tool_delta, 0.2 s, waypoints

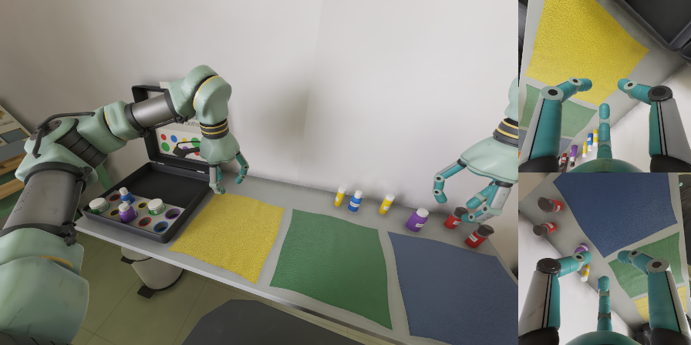R 423 302 294, 0 100 0, -98 0 -21, 45, tips 0 -31 147, 27 15 147, -27 15 147. L -89 338 419, 5 100 8, -69 -3 72, 44, tips 0 30 147, 26 -15 147, -26 -15 146. Base. Head 20 36. Camera 476, 0 59 81, 100 0 0

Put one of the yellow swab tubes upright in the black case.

R509485501t500500500i500500500m500500500 L452461504500498499501t500501500i500500500m500500500
